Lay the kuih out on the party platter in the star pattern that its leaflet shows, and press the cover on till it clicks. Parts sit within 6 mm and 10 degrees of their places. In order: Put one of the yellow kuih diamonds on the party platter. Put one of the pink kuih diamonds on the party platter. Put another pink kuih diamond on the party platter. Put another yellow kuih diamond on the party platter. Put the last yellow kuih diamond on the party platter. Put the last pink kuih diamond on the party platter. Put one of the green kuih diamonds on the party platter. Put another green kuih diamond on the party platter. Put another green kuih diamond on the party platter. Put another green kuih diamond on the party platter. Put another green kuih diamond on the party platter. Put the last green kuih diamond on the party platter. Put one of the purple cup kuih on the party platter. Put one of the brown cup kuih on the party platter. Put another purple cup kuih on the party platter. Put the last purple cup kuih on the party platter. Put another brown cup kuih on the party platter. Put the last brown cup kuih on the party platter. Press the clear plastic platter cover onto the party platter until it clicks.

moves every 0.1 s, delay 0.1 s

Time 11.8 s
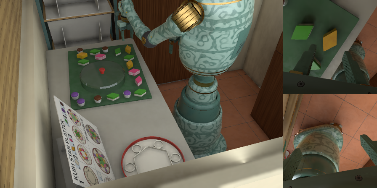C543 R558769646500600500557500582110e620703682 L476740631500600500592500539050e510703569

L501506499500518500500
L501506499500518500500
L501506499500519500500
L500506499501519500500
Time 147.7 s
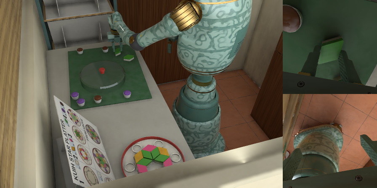C543 R555769648500600500557500582110e617703684 L460756624499600500598501517035e494700560

L501489497500500500496
L501479492
L504472479500499500500
L508471465
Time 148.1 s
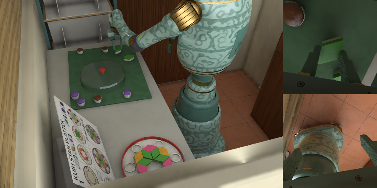C543 R555769648500600500557501582110e617703684 L461748619499600500598501518035e493702554

L510478454
L510486449
L511493447e489498443
L512497446
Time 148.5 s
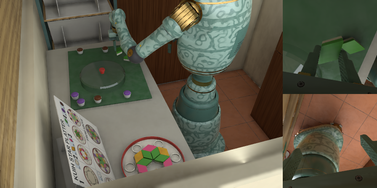C543 R555769648500600500557501582110e617703684 L465741599498600501598502518035e491706533

L512498446
L512499446
L512499446499499499500
L512498446e512491446
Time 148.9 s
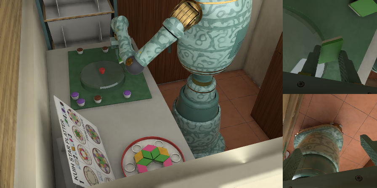C543 R555769648500600500557501582110e617703684 L471740573498600500598501519035e491703508

L512498446e516489447
L512498446e518484447
L512498446499499499500e521479447
L512498445e524474448
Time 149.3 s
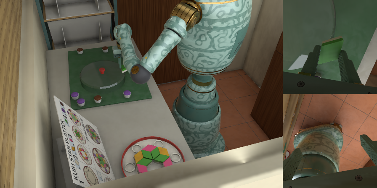C543 R555769648500600500557501582110e617703684 L475740553499600500598501519035e500697485

L512498445e528470450
L512497446e534471454
L511497447e542479462
L511497446499499500500e552491471
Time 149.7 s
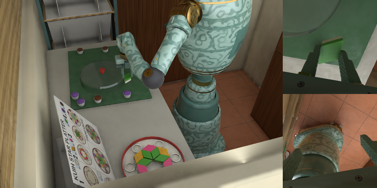C543 R555769648500600500557501582110e617703684 L480738530499600501598500519035e515686466

L512497445499499500500e558499479
L512497445e561507489
L512497445e558509498
L512498445
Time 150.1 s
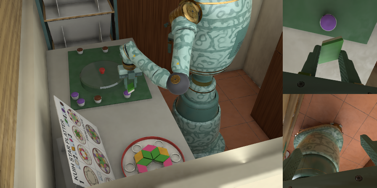C543 R555769648500600500557500582110e617703684 L485737507499600501598500519035e541689460

L513499445499499500500
L512499445
L512499445e535503508
L512500446
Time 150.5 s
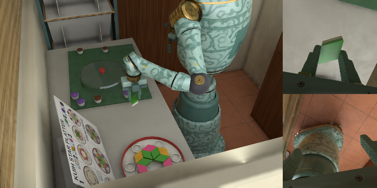C543 R555769648500600500557500582110e617703684 L490736484500600501598500520035e559689462

L513501446499499500500
L513501445
L513501445e513504507
L513502446e507506506
